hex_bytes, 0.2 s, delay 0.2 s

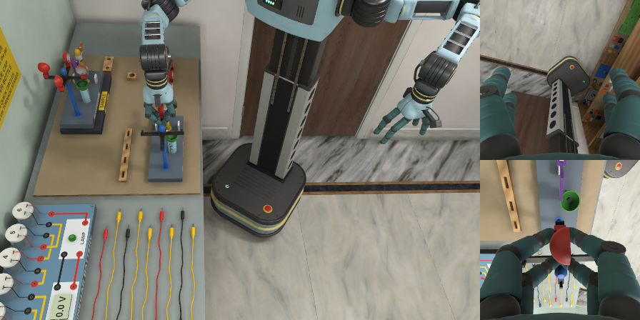R -162 905 844, 3 100 -4, 99 -2 10, 8, tips 18 -12 130, 19 13 131, -19 5 130, -19 -5 130. L 530 816 764, 0 100 0, -95 0 -33, 112, tips 19 66 131, 19 -66 131, -19 -66 131, -19 66 131. Base. Camera 1139, 7 79 61, 100 -8 0

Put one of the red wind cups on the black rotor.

80A7FA81B800800800FFF800800800800800800800800800800800800800800800800800800000800800800800800800800800800800800800800800800
